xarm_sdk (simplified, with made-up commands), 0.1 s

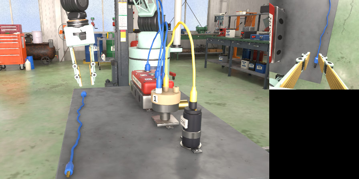R 605 -444 91, -6 8 -99, 3 -100 -9, 41. Camera 1737 -433 331, -95 18 -25, 19 98 -1
arm.set_servo_cartesian([605.1, -444.5, 91.4, -175.1, 3.5, 2.2])
arm.set_gripper_position(197)

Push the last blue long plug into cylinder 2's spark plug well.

arm.set_servo_cartesian([586.7, -456.3, 84.4, -178.7, 8.3, -1.2])
